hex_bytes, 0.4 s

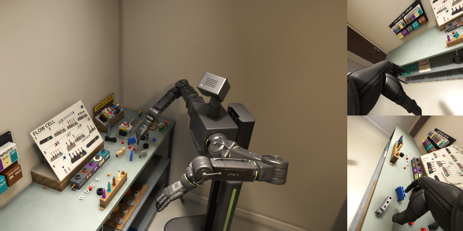R -110 1084 1534, 0 100 1, -73 1 -69, 39, tips 12 4 105, 13 75 105, 6 36 63, -8 34 56, -18 33 50. L 60 842 797, 0 100 0, 98 0 21, 81, tips 13 10 103, 18 -89 104, 3 -90 105, -11 -90 102, -24 -88 86. Base. Camera 1193, 4 49 87, 100 -8 0

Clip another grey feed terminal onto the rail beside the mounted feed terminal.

81A80B8A77FD7E87D08358008008008008008008008008008008008008008008007FC7FC803800800800000800800800800800800800800800800800800800800800800800800
